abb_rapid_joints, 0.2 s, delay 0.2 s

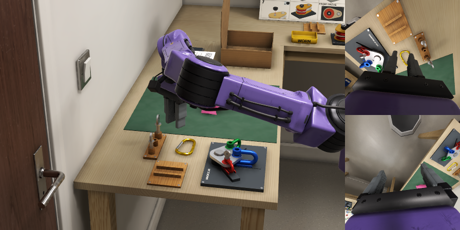R joints 150 37 73 110 101 117 -151, 345 -99 352, 0 0 -100, 0 100 0, 94. L joints 129 60 46 92 -42 -97 -23, 525 377 130, 0 -1 -100, 97 24 -1, 30. Torso joints 761. Camera -700 1032 839, 79 -42 -45, -47 -88 0
T_ROB_R: MoveAbsJ [150.0,37.1,72.6,110.0,101.2,117.0,-151.4], vmax, fine, tool0;
T_ROB_R: g_MoveTo 94.0;
T_ROB_L: MoveAbsJ [129.2,59.7,45.5,92.3,-41.8,-96.5,-23.3], vmax, fine, tool0;
T_ROB_L: g_MoveTo 29.8;
Set_torso [761.1];

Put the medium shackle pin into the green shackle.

T_ROB_R: MoveAbsJ [150.0,37.1,72.6,110.0,101.3,117.1,-151.4], vmax, fine, tool0;
T_ROB_L: MoveAbsJ [123.5,49.7,42.3,71.9,-35.4,-93.1,-1.9], vmax, fine, tool0;
